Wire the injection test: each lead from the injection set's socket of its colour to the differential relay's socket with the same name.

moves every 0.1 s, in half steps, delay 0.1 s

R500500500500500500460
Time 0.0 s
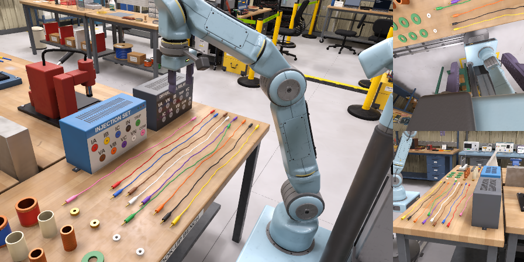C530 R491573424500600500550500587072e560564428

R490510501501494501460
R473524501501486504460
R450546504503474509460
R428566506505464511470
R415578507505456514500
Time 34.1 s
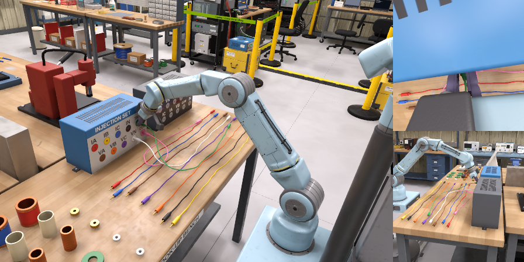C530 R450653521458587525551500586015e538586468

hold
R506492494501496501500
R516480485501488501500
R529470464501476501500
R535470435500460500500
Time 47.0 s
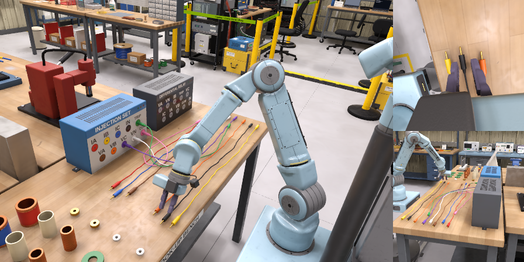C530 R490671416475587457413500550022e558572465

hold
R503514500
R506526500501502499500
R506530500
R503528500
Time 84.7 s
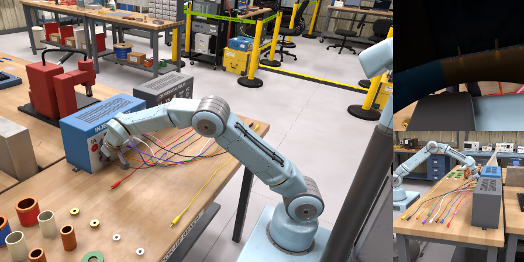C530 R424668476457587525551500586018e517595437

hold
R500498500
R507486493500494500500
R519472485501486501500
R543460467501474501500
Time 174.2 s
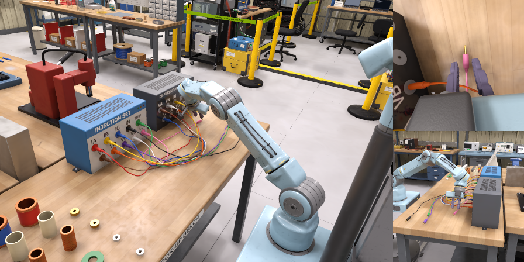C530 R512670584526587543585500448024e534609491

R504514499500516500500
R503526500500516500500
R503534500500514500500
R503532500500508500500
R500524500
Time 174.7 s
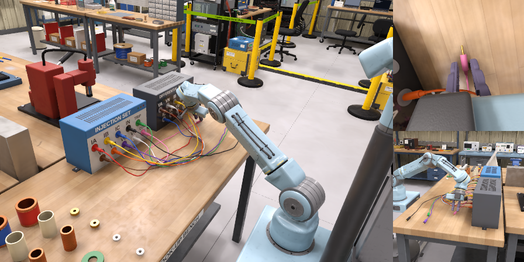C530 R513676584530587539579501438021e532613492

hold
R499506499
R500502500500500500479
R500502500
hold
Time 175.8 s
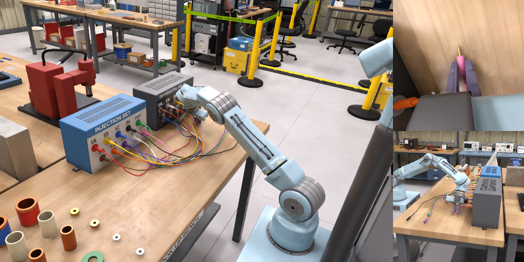C530 R513678584530587539579501438012e532614492

R499458501500494497500
R499432504499480499500
R498422510499466499500
R498444513500456497500
R497476514499450496500
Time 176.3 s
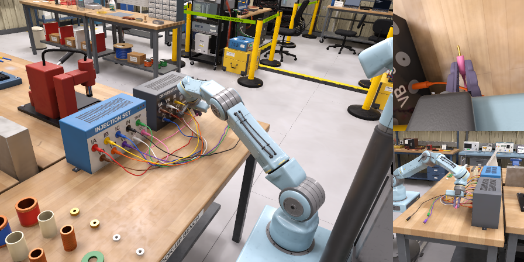C530 R513663585524587544589499454012e537605491

R496496513499448496500
R497500511500448497500
R497502508500448497500
R497504511499448496500
R497504511500448494500
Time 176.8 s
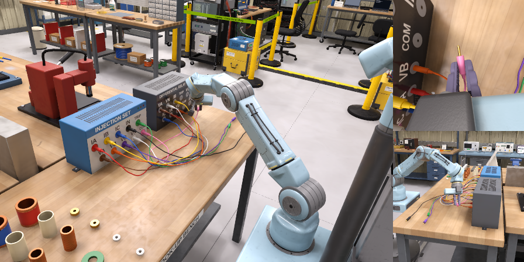C530 R512663588504587550600495501012e547599493

R498502510501448496500
R498504510503448497500
R500504511501448496500
R498504510501448496500
R498504510503446497500
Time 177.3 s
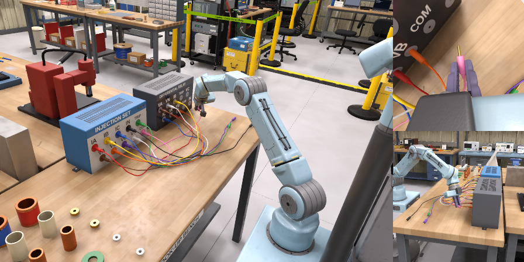C530 R511664591483587547587490549012e559597500

R498506510503448497500
R493508513503450497500
R477516519501456499500
R464522524501464499500
R464520521501478499500
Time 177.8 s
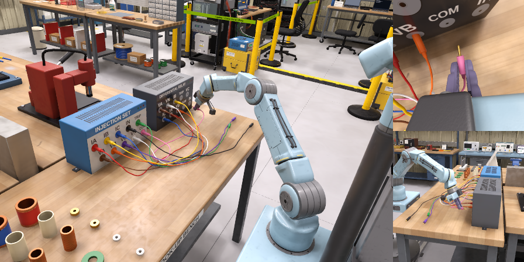C530 R507667595465586537556488582012e567607510

R471508517
R483500511500498500500
R491500506
R496500501
hold
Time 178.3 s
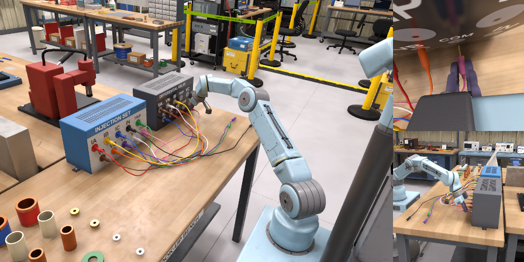C530 R502668598463586535550487585012e563613512

hold
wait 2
R497500500
R493500501500500497500
R490500504
R490502504
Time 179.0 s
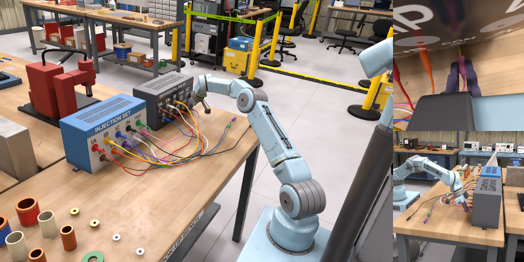C530 R500668598464587535550486585012e561615512

R491500506
R489500505
R489502505
R489500505
R486502508
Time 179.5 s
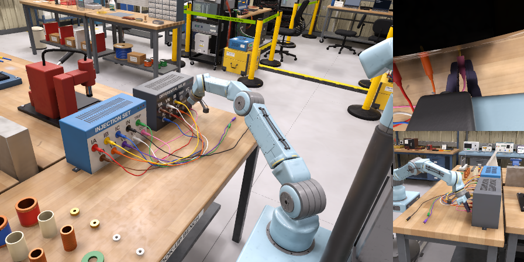C530 R498668600465587535550486585012e559618513

R486502508
R487502507
R483502508
R481502510
R479502510
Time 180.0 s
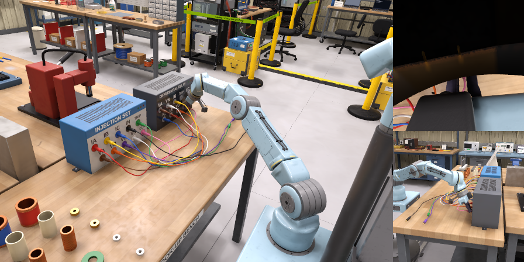C530 R496668601465587534551487585012e556623514

R480502511
R474502514
R497504503500500500500
R501502499503500503500
hold
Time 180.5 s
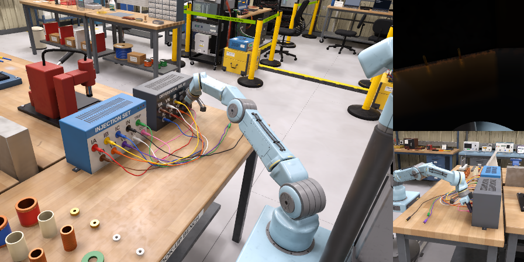C530 R495668601465587535551486585012e555624514

hold
hold
hold
R501500496500498500500
hold
hold
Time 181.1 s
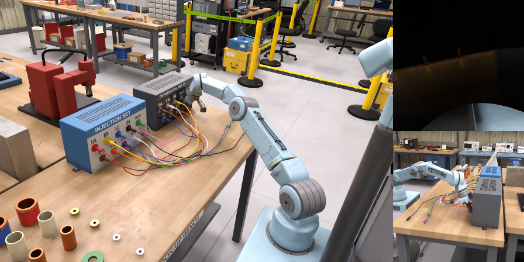C530 R495668601465587535550486585012e556623514

R500500500500500500500
hold
hold
hold
R500500500500500500510
hold
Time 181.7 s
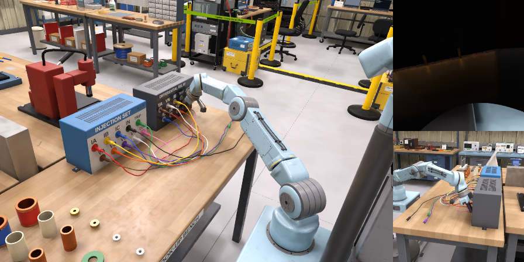C530 R495668601465587535550486585012e556624514

hold
hold
R501498499
R510486493499504501500
R521470488500510503500
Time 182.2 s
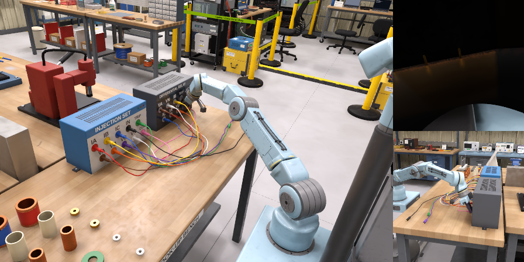C530 R496668601465587535551486585022e557621513

R540460481500524503500
R558458471499538501500
R567470468496546501500
R568486470496550504500
R568496470496554504500
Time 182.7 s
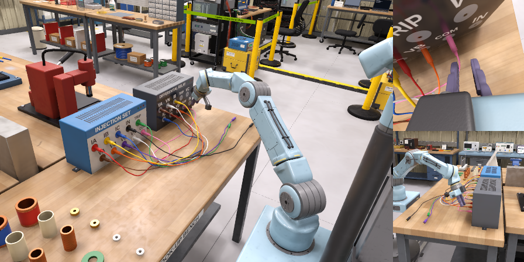C530 R509659595475587543575489566022e563599502

R567496468497554506500
R567498471497554506500
R568502470497554506500
R565500470497552506500
R567500471499552504500
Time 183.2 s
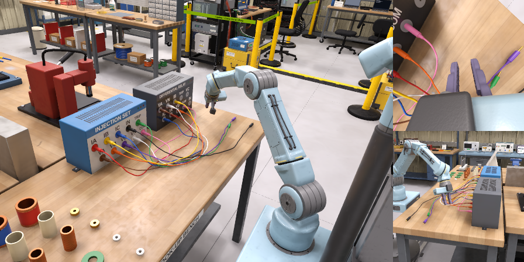C530 R528659587494587549598495521022e562587490

R570502471500554506500
R570508468500554506500
R565522470500546506500
R557542475500538503500
R541546482500524500500
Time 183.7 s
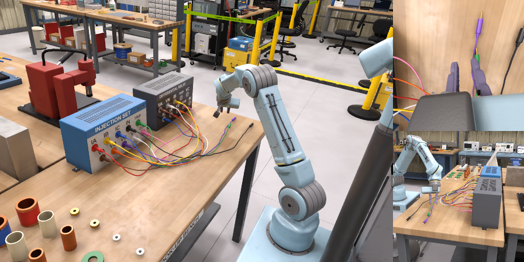C530 R547662579512587548597501474022e558583483

R520540489
R509526494500502500500
R503514500
R500506500
hold
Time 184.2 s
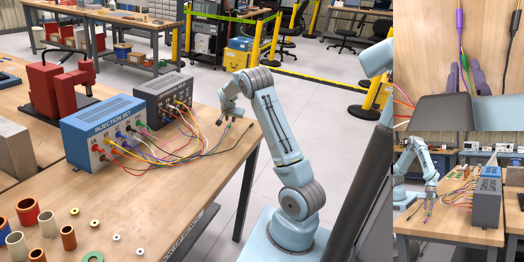C530 R551670577516587547594501467022e556584484

hold
R501506499500496500497
R503514500500494500500
R504518501500494500500
R503522500500494500500
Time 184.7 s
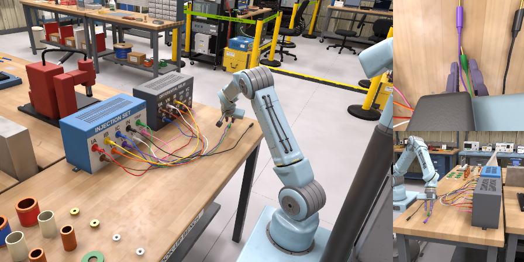C530 R552672577514587547595501470019e557585485

R504522499
R504520499
R510512496
R517506495
R514506497
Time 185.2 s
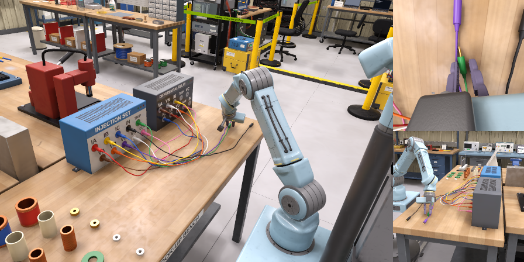C530 R554677576513587548596501472019e558585486

R506510500
R500508500
hold
R500502500500500500481
hold
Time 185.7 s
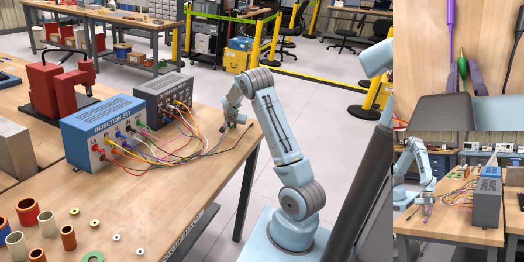C530 R555678576513587548596501472019e557586487

hold
hold
hold
hold
hold
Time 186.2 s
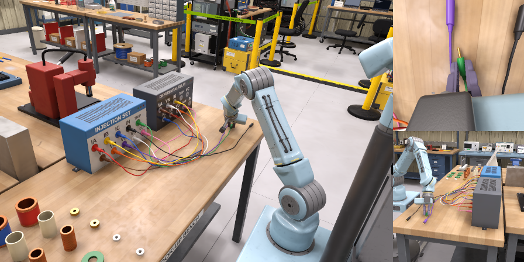C530 R555678576513587548596501472012e557586487

hold
R496482501500498500500
R489458503500494500500
R473426507499482499500
R456412512499468496500
R440430516500458494500
